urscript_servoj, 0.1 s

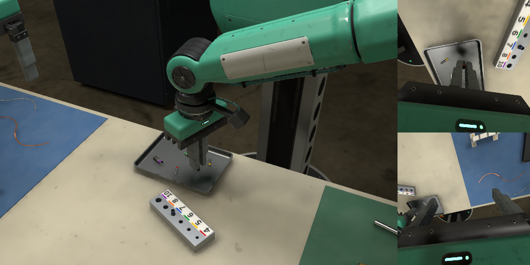R joints 116 42 -102 85 -72 97 -137, 639 -271 1111, 0 0 -100, 0 -100 0, 110. L joints 110 18 -115 108 -77 67 -25, 502 16 909, 0 0 -100, 95 -31 0, 7. Torso joints 578. Camera 971 319 1437, -65 -41 -63, -52 86 -3
servoj([2.0198, 0.7357, -1.7727, 1.4908, -1.2516, 1.6999, -2.3977]) # right
rq_move(0) # right
servoj([1.9137, 0.3112, -2.0081, 1.8832, -1.3464, 1.1678, -0.4293]) # left
rq_move(239) # left
set_torso([0.578])

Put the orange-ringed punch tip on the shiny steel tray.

servoj([2.0205, 0.7367, -1.7725, 1.4927, -1.2516, 1.7000, -2.3968]) # right
servoj([1.8972, 0.3040, -2.0284, 1.8813, -1.3675, 1.1446, -0.4223]) # left
rq_move(255) # left
